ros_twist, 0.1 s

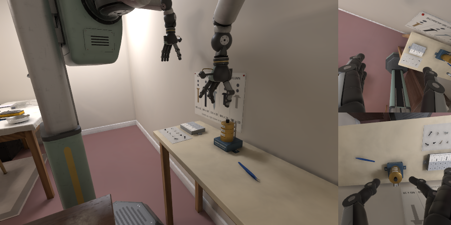R 432 -348 226, 0 0 -100, 25 97 0, 65, tips 0 -42 145, 23 102 129, 0 40 146, -23 100 131. L 568 108 427, 0 0 -100, 0 -100 0, 126, tips 0 76 145, 23 -74 147, 0 -74 147, -23 -74 147. Base. Camera -140 -724 385, 59 75 -29, 77 -63 -6

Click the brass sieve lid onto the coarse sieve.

finished: true
